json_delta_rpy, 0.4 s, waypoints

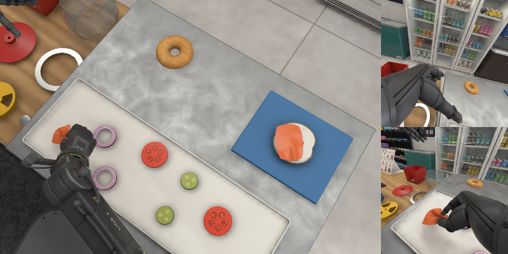R 375 -61 952, 0 59 -81, 100 0 0, 0, tips 14 32 103, 14 48 104, 6 37 54, -8 35 48, -18 35 43. L 553 92 1118, 13 -77 -63, -96 -24 10, 81, tips 13 10 103, 18 -89 104, 3 -89 105, -11 -90 102, -24 -88 86. Base. Camera 254 -452 1765, 31 16 -94, 42 -91 -1

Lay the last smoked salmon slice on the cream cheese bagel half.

{"right": {"position": {"x": 8.0, "y": -17.0, "z": 25.1}, "rotation": {"roll": 0.0, "pitch": 0.0, "yaw": 0.2}, "thumb": {"thumb_x": -0.2, "thumb_y": 6.0, "thumb_z": -1.7}, "index": {"index_x": 0.7, "index_y": -5.3, "index_z": -1.7}, "middle": {"middle_x": 0.0, "middle_y": 1.0, "middle_z": -1.0}, "ring": {"ring_x": 0.0, "ring_y": 1.0, "ring_z": -1.0}, "little": {"little_x": 0.4, "little_y": -0.4, "little_z": 0.2}}, "left": {"position": {"x": 0.0, "y": -0.3, "z": 0.0}}, "base": {"forward": 0.0, "left": -0.1, "turn_left": 0.0}}
